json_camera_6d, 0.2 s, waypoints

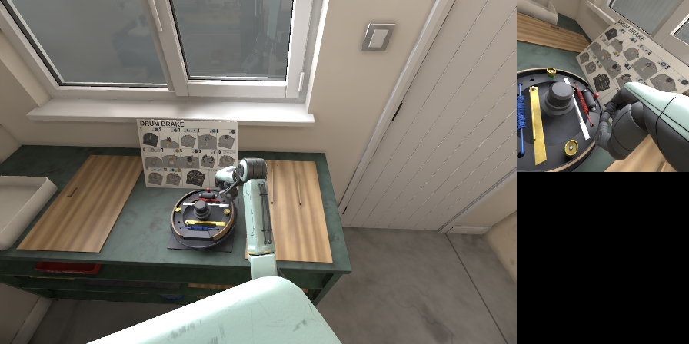R -122 91 870, -7 71 70, -60 -59 53, 0, tips 22 47 129, 25 63 130, 8 52 82, -14 49 73. Base. Head 70 48. Camera 804, 0 -67 -74
{"arm": {"position": [-0.122, 0.091, 0.870], "rotation": [-0.795, 0.385, -0.468, -0.602, -0.594, 0.534], "gripper": 0.000, "thumb": [0.022, 0.047, 0.129], "index": [0.025, 0.063, 0.130], "middle": [0.008, 0.052, 0.082], "ring": [-0.014, 0.049, 0.073]}, "base": [0.000, 0.000, 0.000], "head": [1.222, 0.837]}

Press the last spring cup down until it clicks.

{"arm": {"position": [-0.150, 0.101, 0.872], "rotation": [-0.707, 0.518, -0.481, -0.707, -0.526, 0.473], "gripper": 0.000, "thumb": [0.022, 0.048, 0.128], "index": [0.025, 0.062, 0.130], "middle": [0.008, 0.052, 0.082], "ring": [-0.014, 0.049, 0.073]}, "base": [0.000, 0.000, 0.000], "head": [1.222, 0.837]}
